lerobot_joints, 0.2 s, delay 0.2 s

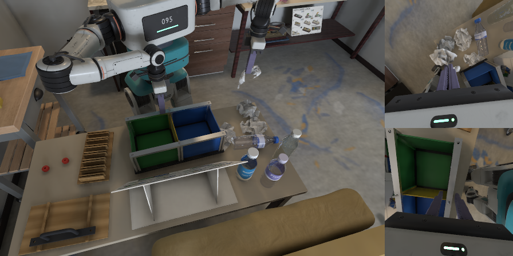R joints 100 42 -104 138 -91 80 25, 284 -139 934, 1 -1 -100, -94 34 -1, 38. L joints 103 58 -89 116 -78 97 -73, 398 251 1038, 0 -1 -100, 76 -65 0, 2. Torso joints 385. Base. Camera 892 -409 1616, -50 36 -79, 58 82 1
{"right_j1.pos": 100.0, "right_j2.pos": 41.6, "right_j3.pos": -103.9, "right_j4.pos": 138.1, "right_j5.pos": -90.7, "right_j6.pos": 80.2, "right_j7.pos": 25.4, "right_grip.pos": 30, "left_j1.pos": 103.5, "left_j2.pos": 58.4, "left_j3.pos": -89.3, "left_j4.pos": 115.5, "left_j5.pos": -77.9, "left_j6.pos": 97.5, "left_j7.pos": -72.5, "left_grip.pos": 2, "t1.pos": 384.8, "forward.pos": 0.0, "left.pos": 0.0, "turn_left.pos": 0.0}

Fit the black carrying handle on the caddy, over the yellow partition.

{"right_j1.pos": 103.5, "right_j2.pos": 58.3, "right_j3.pos": -102.8, "right_j4.pos": 138.9, "right_j5.pos": -89.0, "right_j6.pos": 84.8, "right_j7.pos": 10.0, "right_grip.pos": 36, "left_j1.pos": 103.5, "left_j2.pos": 58.4, "left_j3.pos": -89.3, "left_j4.pos": 115.5, "left_j5.pos": -77.9, "left_j6.pos": 97.5, "left_j7.pos": -72.5, "left_grip.pos": 0, "t1.pos": 384.6, "forward.pos": 0.1, "left.pos": 0.0, "turn_left.pos": 0.0}
